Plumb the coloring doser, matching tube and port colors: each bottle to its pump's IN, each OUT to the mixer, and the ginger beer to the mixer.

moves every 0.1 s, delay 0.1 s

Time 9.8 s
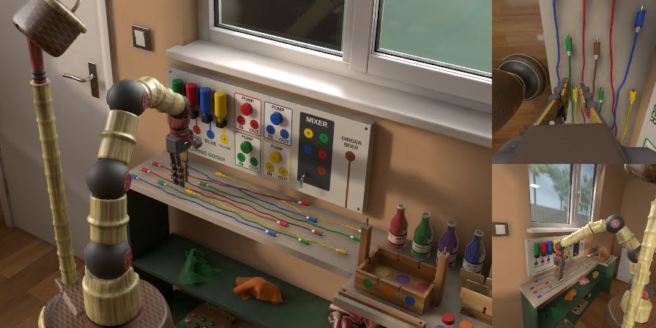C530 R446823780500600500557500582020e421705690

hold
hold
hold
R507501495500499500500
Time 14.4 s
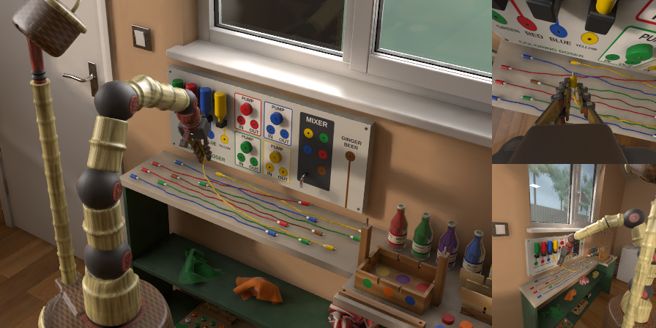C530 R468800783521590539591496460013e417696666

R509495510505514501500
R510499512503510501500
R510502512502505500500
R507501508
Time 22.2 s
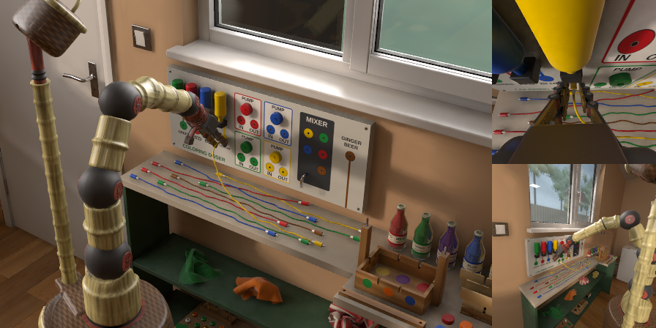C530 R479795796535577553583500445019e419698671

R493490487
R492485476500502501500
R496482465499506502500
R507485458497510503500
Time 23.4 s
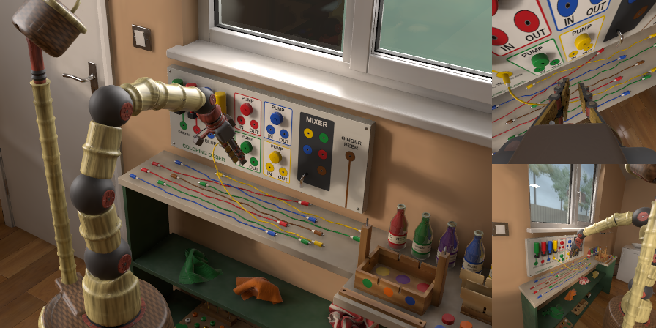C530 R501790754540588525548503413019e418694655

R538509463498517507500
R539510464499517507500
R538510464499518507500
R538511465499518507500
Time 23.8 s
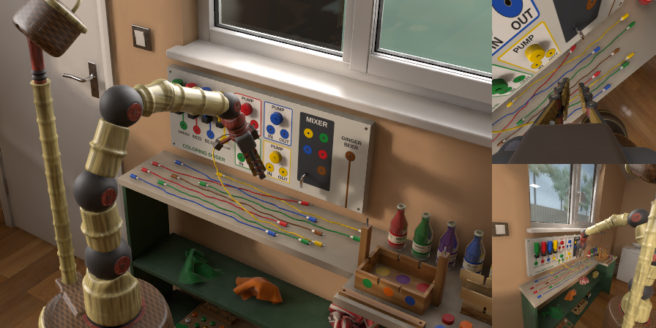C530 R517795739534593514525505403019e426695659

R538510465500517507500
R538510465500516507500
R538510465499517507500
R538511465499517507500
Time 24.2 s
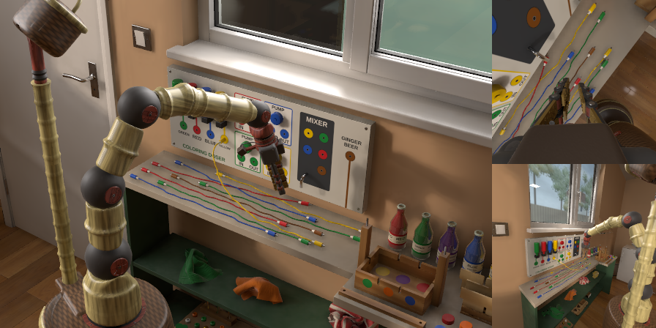C530 R533800724525597506499506400019e438698662

R538511465499516507500
R537511465500516507500
R537510466500517507500
R536512466499517507500
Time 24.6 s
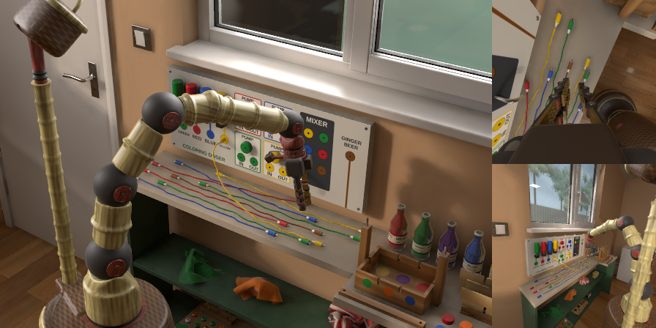C530 R550805710515599501474504404019e453704663

R533515469500517506500
R526520475500516506500
R516525483501514505500
R508527492502512504500
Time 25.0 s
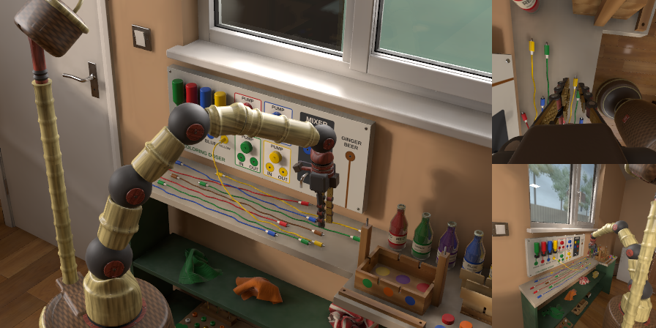C530 R563813698504600498451500413019e468712663

R502523497502509503500
R499514500501506501500
R499505500
hold
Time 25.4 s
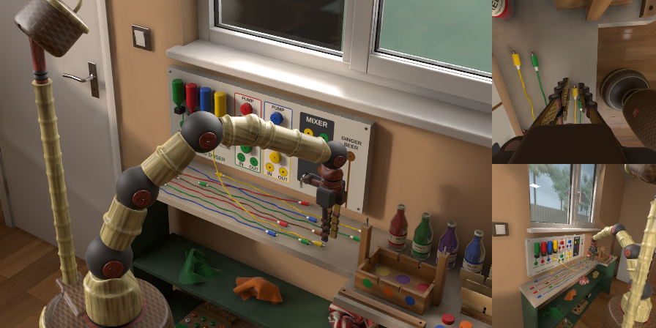C530 R564822697499600500440500420019e472715664

hold
hold
R492502505500499500500
R485505509500498500500
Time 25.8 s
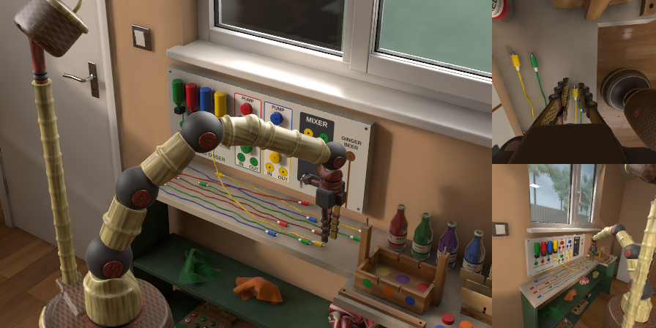C530 R564822697500600500441500420019e471715664

R480507513500498500500
R480509513500498500500
R485511510500498500500
R491513506
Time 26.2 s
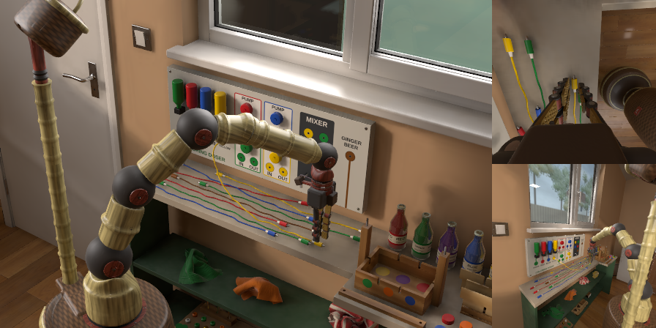C530 R557826702500600500443500418019e468714666

R496513502
R498512499500500500500
R498512499500500500492
hold
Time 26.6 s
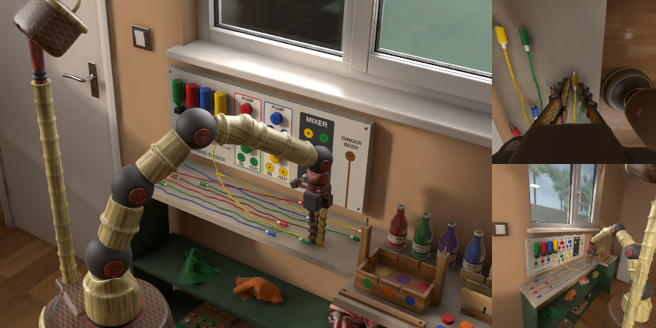C530 R556829703501600500444500417019e469715667

hold
hold
hold
hold
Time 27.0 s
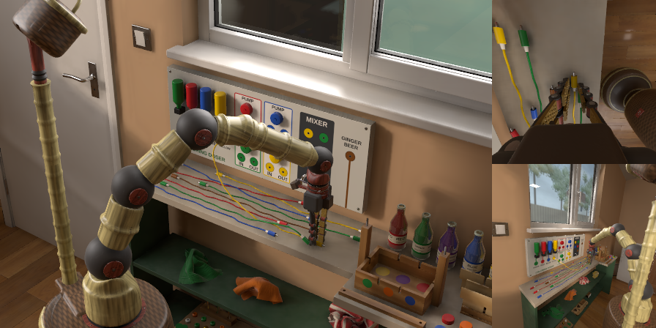C530 R556829703500600499444500417016e469715667

R496509501
hold
hold
hold
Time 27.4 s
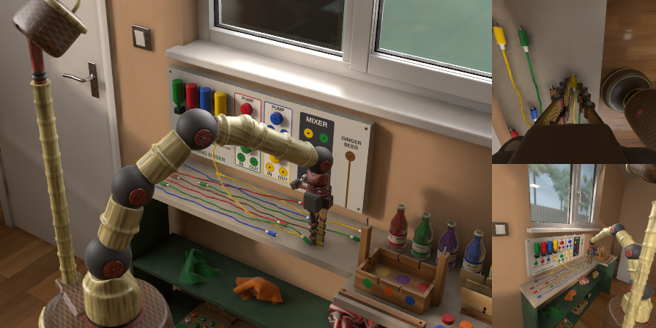C530 R556829703500600499444499417013e469715667

R496498502
R495486503501499500500
R494468505501495499500
R492454508500491497500
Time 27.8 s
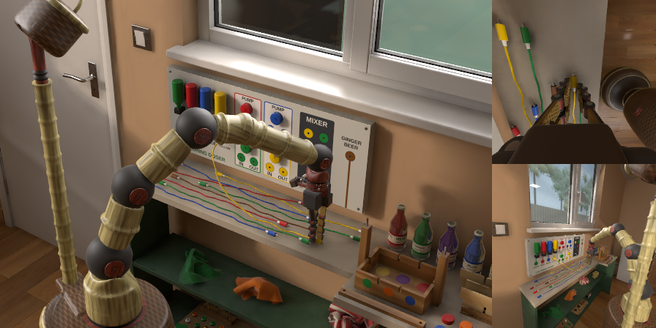C530 R555824705500600499447500415013e466713666

R488454513500487496500
R486461518499484496500
R487466519499482496500
R487468520499482496500
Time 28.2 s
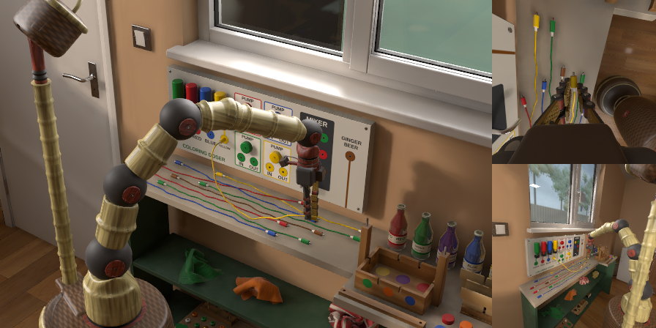C530 R550807712507600499467502406013e456706666

R486468519499482496500
R486467518499482496500
R486468518499482496500
R486471519499482497500
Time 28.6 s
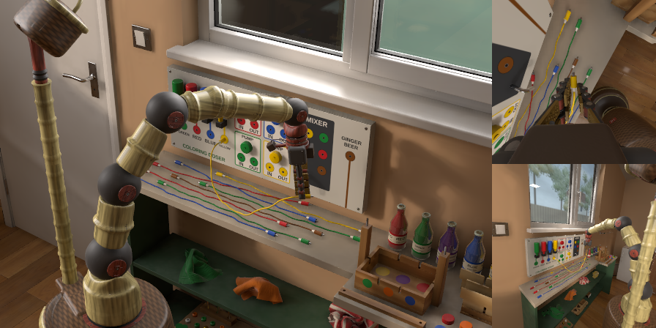C530 R544794720513599500494501400013e448702666

R485476519500482496500
R484482520501482496500
R481490520501482496500
R480498521501482496500
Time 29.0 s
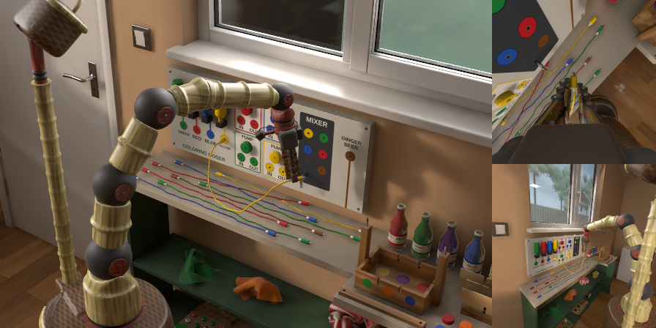C530 R537786729519598505521501402013e441699665

R479507521502482496500
R477514521502482497500
R476517522503482497500
R476518522503482497500
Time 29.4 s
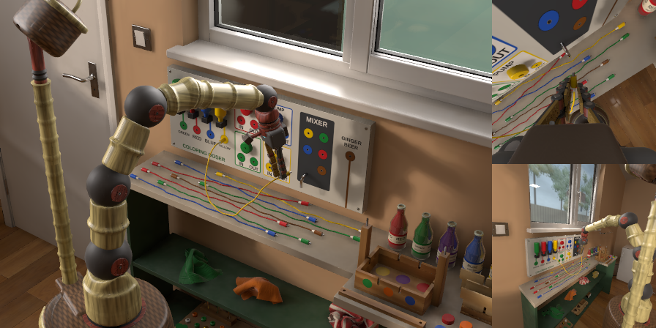C530 R527792739522597513547501412013e435698664

R476518522503481497500
R476518522503482496500e496498504
R476518522503482496500
R476518522503482497500
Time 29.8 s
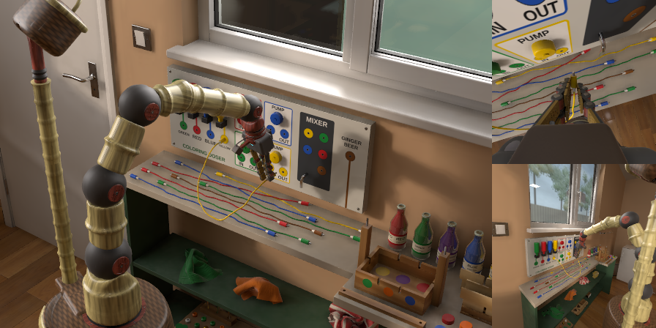C530 R517800749523595522569500428013e432697665

R482519525503484498500
R489518527502486498500
R499514523501491498500
R505509517
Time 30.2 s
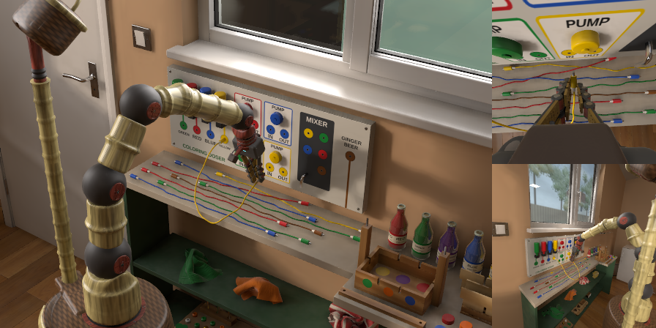C530 R512809761521594528582499443013e434699670

R505503508
hold
hold
R499498498501500500500
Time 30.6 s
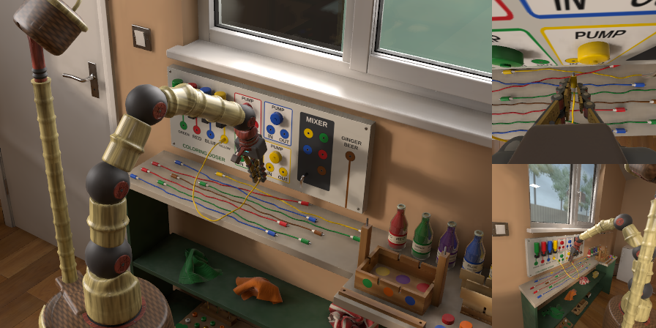C530 R513810763521594529582499443013e435700672

R500499499
hold
hold
hold
hold
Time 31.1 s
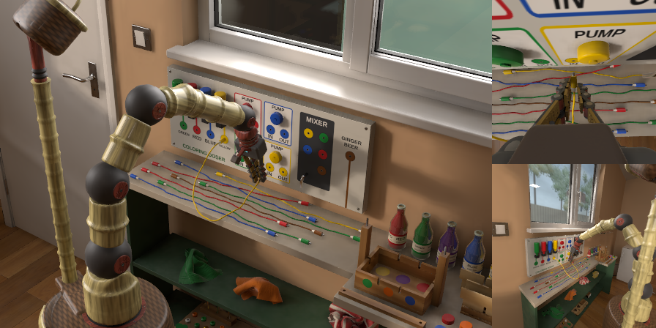C530 R513810763521593529582500443013e436700672

R500497498
hold
R499498498
hold
hold
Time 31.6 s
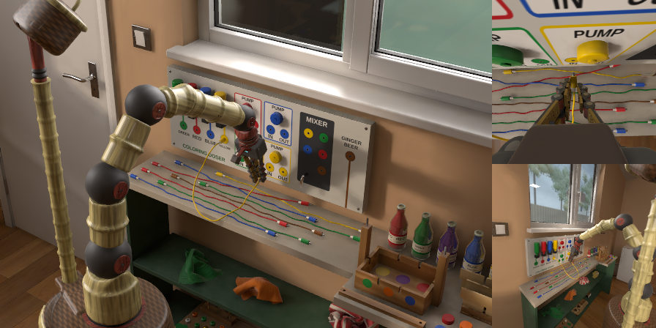C530 R513810763521593529582500443013e435700672

hold
R504498504
R508497510
R509497511
R507495509
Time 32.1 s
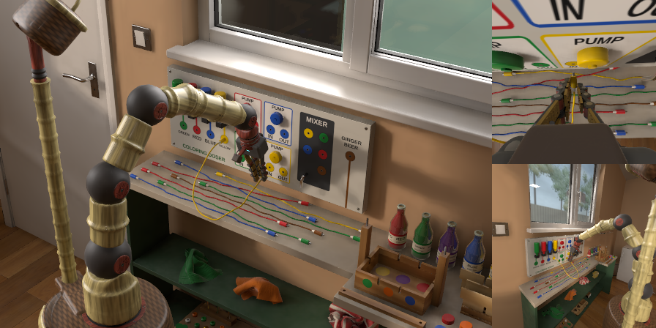C530 R516810766520593529582500443013e438702675

R504494505
R503493505
R505494506
R505496504
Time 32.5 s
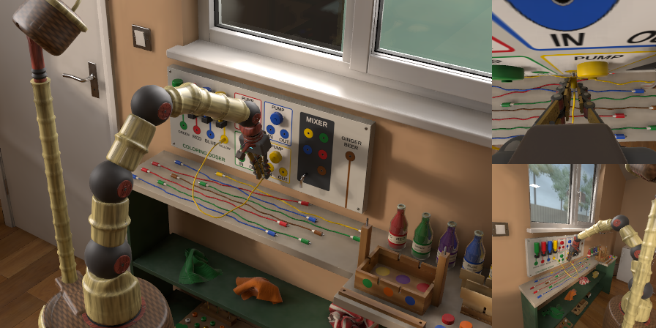C530 R517808768520593529582500443011e439703676

R501497499503500499500
R498493498505500497500
hold
hold
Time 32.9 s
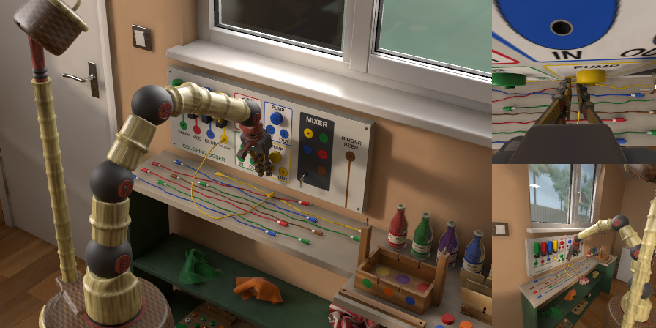C530 R518807769523592533582500443011e438702674

hold
hold
R500497498
R499498498500500500509
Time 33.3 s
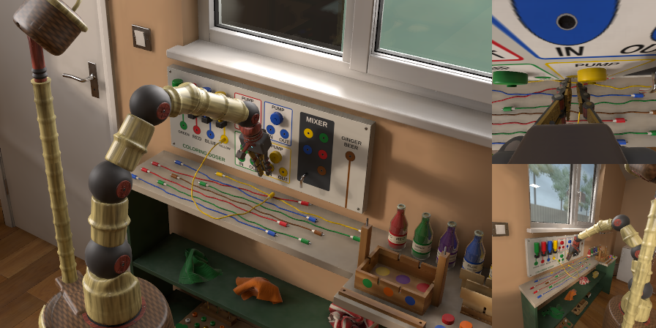C530 R518807769523592533582500443011e438702675

R496501494499501501500
R492505487497502503500
R492509482494503505500
R494515481491503507500
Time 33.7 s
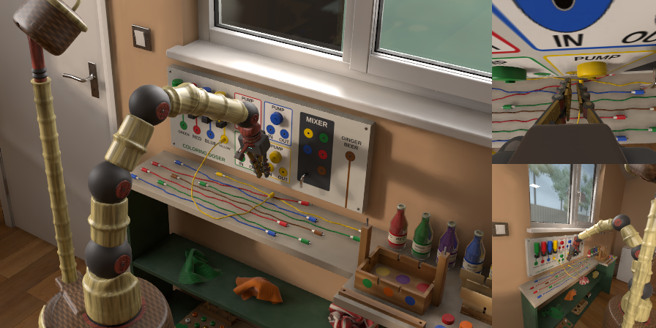C530 R516809766521593529581500442012e438702674

R499521485489503508500
R504523489488503509500
R505523492490502508500
R504521493492501506500
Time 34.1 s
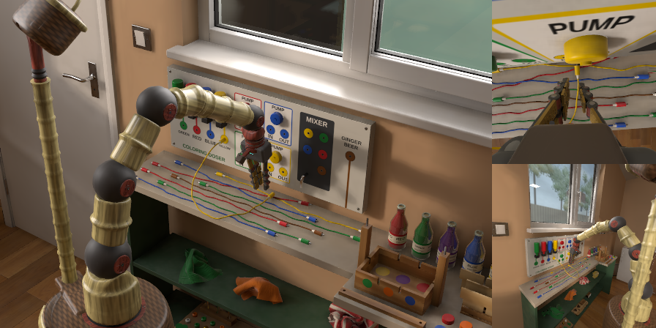C530 R516818760510599513579500438020e445707682

R502517495495500504500
R501514496497500502500
R500514497
R500513498499500500500
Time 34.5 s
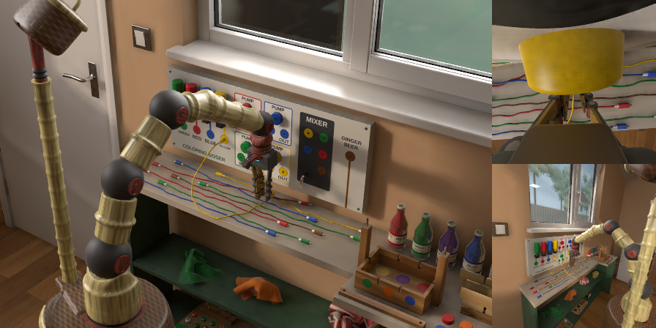C530 R517826759505600506578500438020e450711686

R500509499
hold
hold
R500499499501500500486
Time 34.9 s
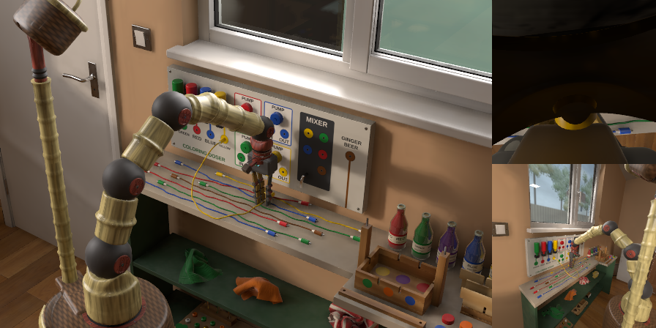C530 R517830759504600505578500438020e450712687

hold
hold
hold
hold
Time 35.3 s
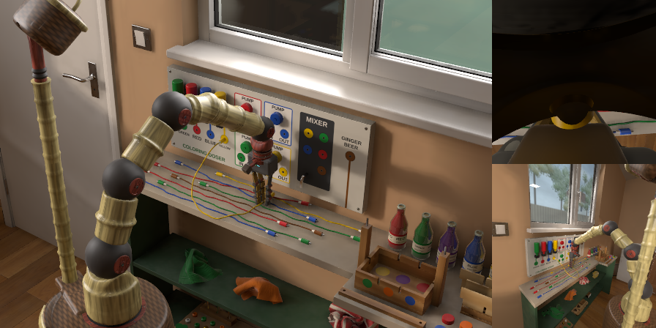C530 R517830759504600506578500438011e451712687

hold
hold
hold
hold
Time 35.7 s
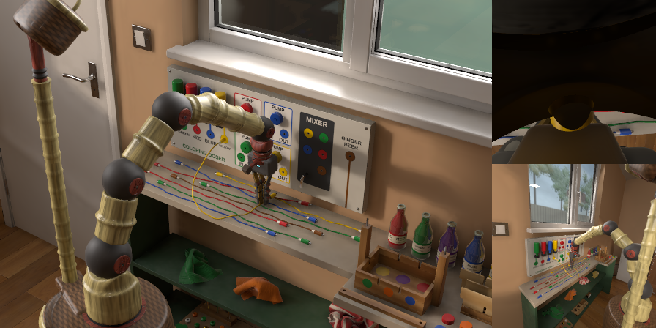C530 R517830759504600506578500438004e450712687

R498489496500501500500
R497480492500502500500
R499476487500507500500
R502479483500513501500
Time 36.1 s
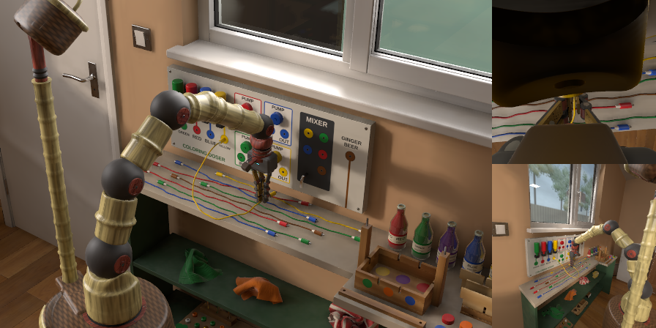C530 R517825757505600506577500436004e448709683

R505485482500516501500
R507491483500517501500
R507495483499518501500
R507496483499518501500
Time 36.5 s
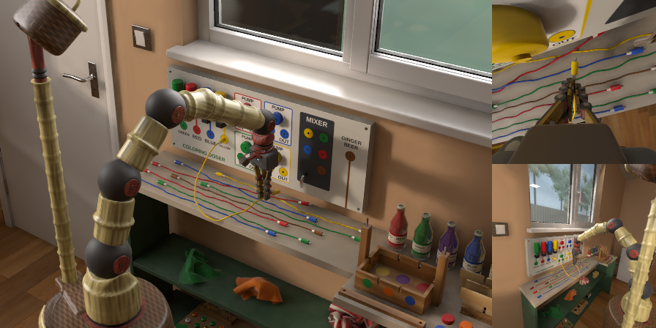C530 R519820750505600505559501419004e447707680

R507495484500518500500
R508495484500518500500
R508495483500518501500
R508495483499517501500
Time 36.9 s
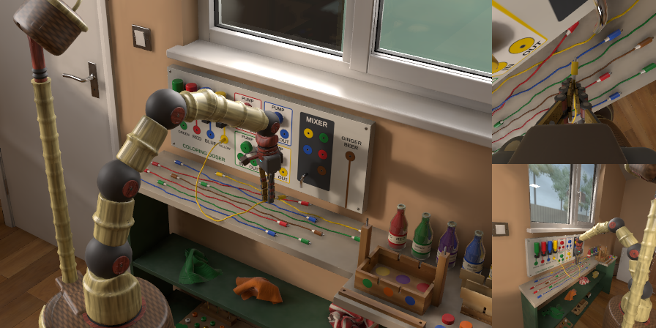C530 R522819743505600503535501406004e448706677

R508495484499517500500
R508496484500518500500
R508496483500518501500
R508497483500517501500
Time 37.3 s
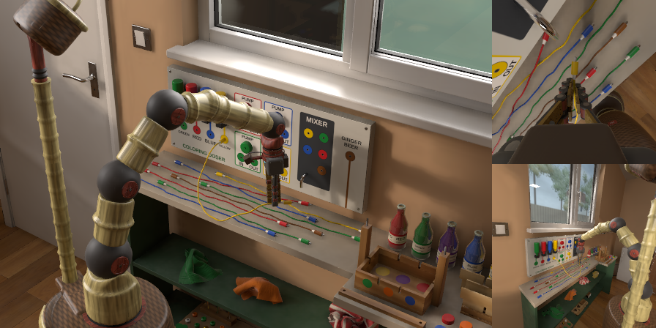C530 R526818736504600501509501400004e449705674

R510499483500517501500
R511500483500518501500
R513501483500518501500
R514502483500518501500
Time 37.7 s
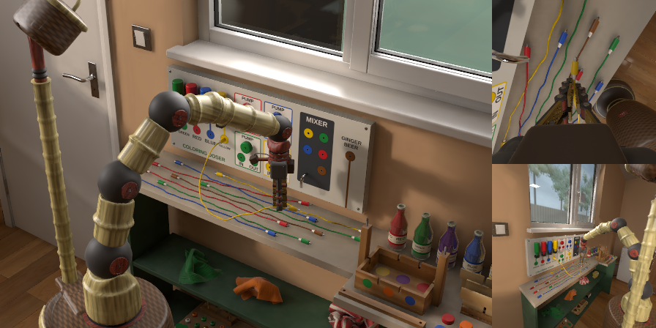C530 R530818729503600500482501402004e452706672

R515504483500518501500
R516506483500517501500
R516508484500516501500
R515509485500515501500
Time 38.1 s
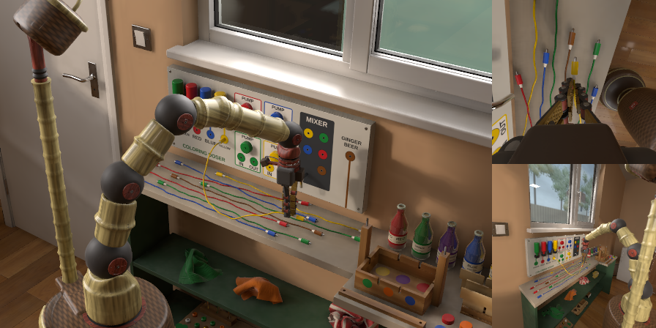C530 R537821723501600500457500410004e457708672

R511511488501512500500
R506515492501508500500
R501516496500504500500
R500515499500501500516
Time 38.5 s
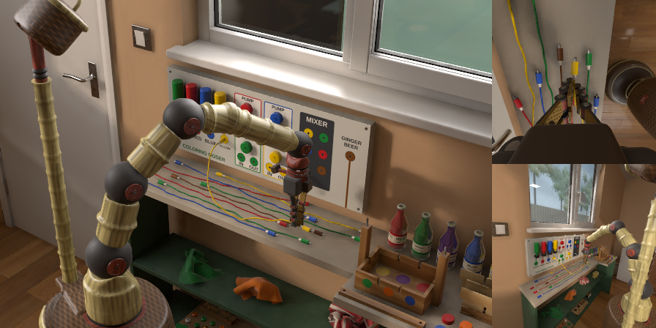C530 R542827719500600500444500417004e461711672

R499508500
hold
R499498499
hold
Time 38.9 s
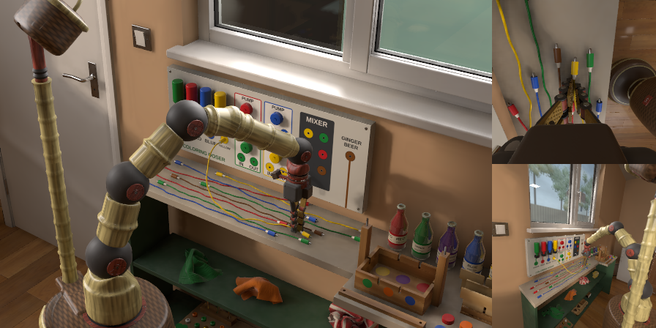C530 R541830719500600500443500418006e461711672

hold
hold
hold
R500497499
R500492499
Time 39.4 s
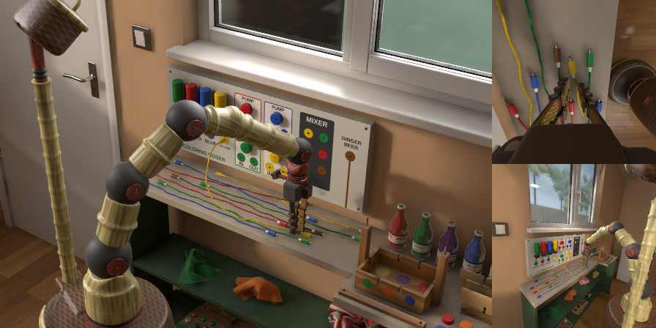C530 R541830719500600500443500418020e461711672

R502487497
R511485491
R520487484
R528493479
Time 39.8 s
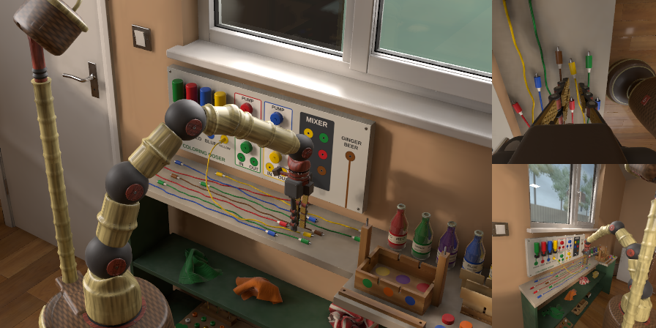C530 R545825717500600500443500418020e462711670

R529498478
R521500484
R511499491
R504497496
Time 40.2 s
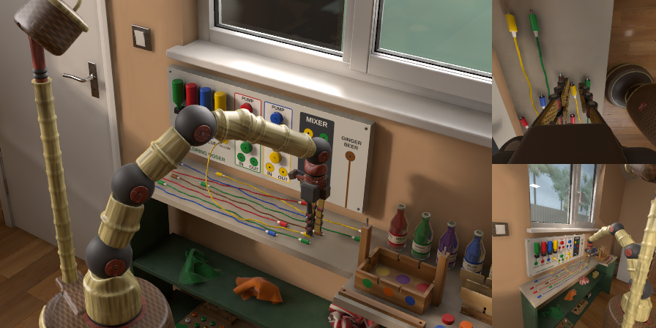C530 R555825709499600501443500418020e468714669

hold
hold
hold
hold
hold
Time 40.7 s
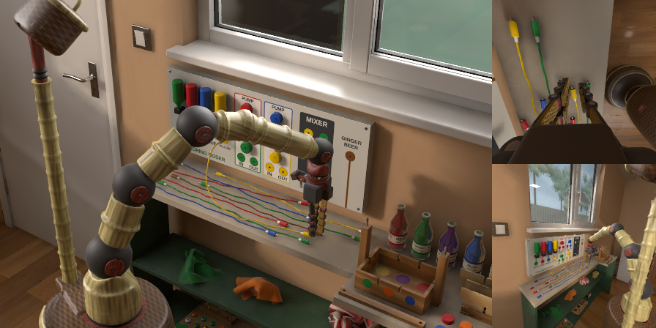C530 R556825709500600500443500418020e468714668

R498499500
R498499501
hold
hold
hold
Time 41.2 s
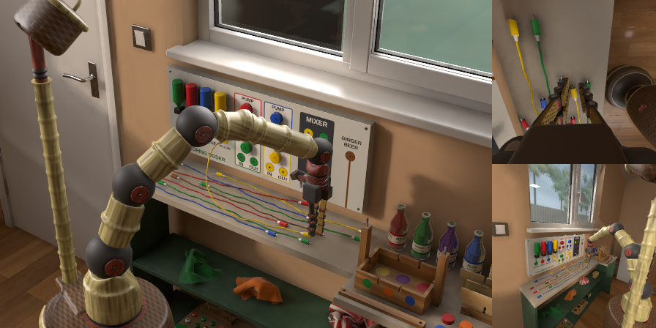C530 R556825709500600500443500418020e468714669

R494499502500497500500
R489500505500494499500
R484501508500491499500
R482502509500490499500
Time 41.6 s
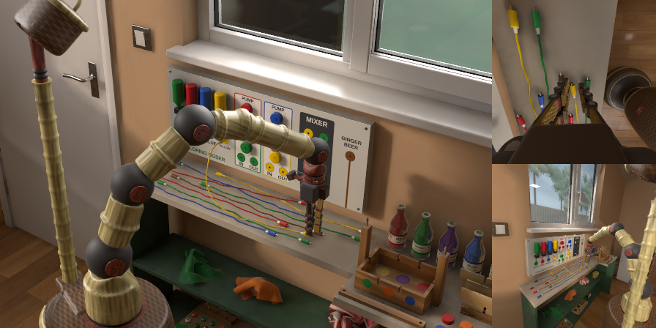C530 R552826711500600500450500413020e465712669

R485506508500491500500
R490509505500494500500
R495512502500497500500
R498512500
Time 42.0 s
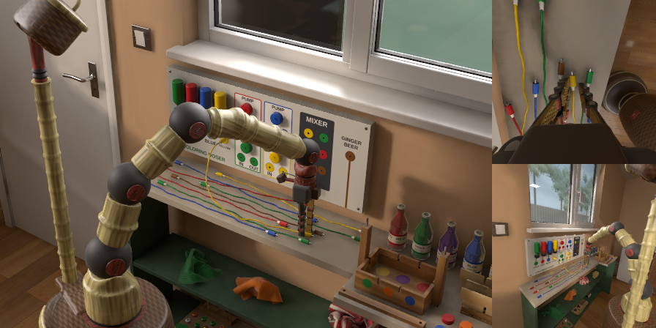C530 R547830714501600500459500409020e464712670

R499507499
R500503499500500500490
R500504499500500500492
hold
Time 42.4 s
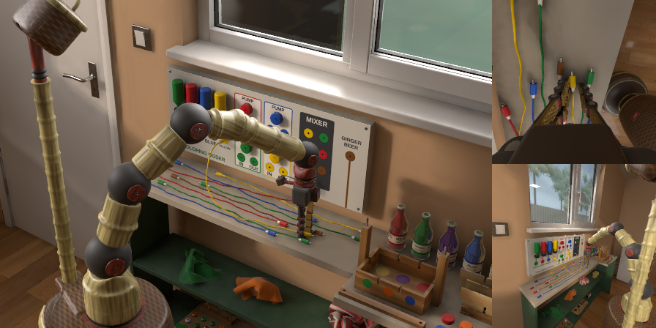C530 R547831714501600500459500409020e465713671

hold
hold
R500503500
hold
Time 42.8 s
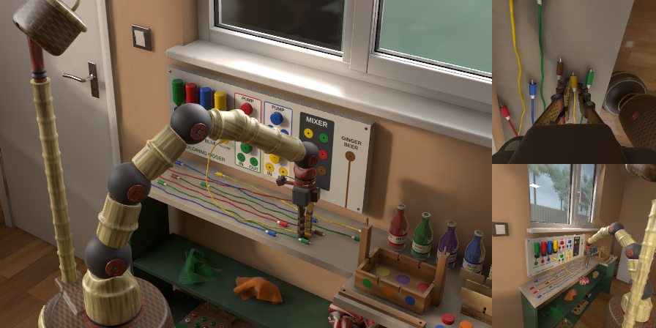C530 R547831714500600499459500409013e465713671

hold
R499492500
R499480501500499500500
R496464503500496499500
R492455506500492497500
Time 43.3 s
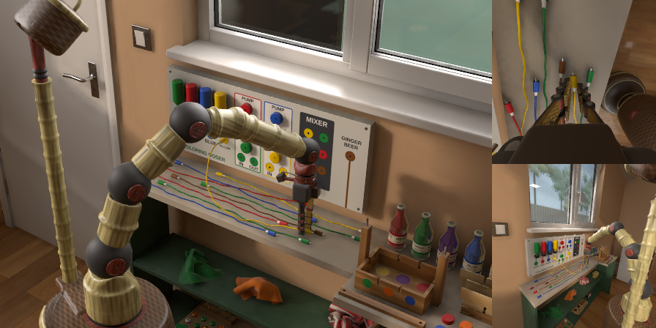C530 R547824715501600499462500408013e462710670

R489454510500487496500
R488459513500484496500
R488464515500483496500
R488465515500482495500
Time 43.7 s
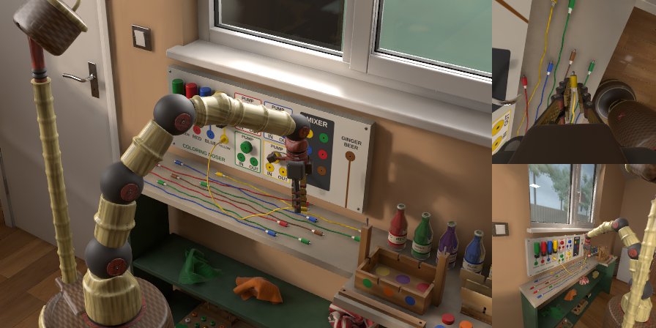C530 R542806720507600500483502402013e452704668

R487465515499482495500
R486466514499483496500
R486468515500483496500
R486472516500482495500
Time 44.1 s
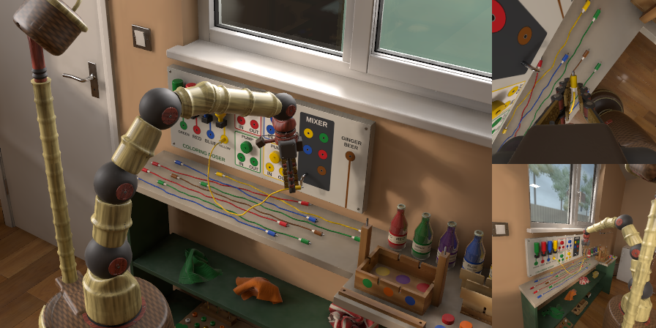C530 R536792727514599502509501400013e443699666

R485479516501482495500
R484488517501482496500
R483498517501483496500
R481507519502483496500
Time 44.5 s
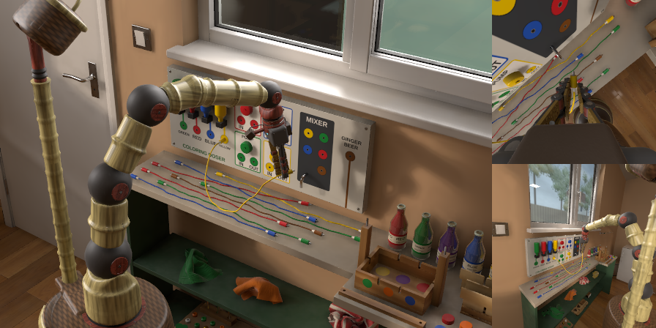C530 R530787735520598508536500407013e437697665

R479514520503482496500
R479519520503482496500
R479522520503482497500
R478522521503482497500
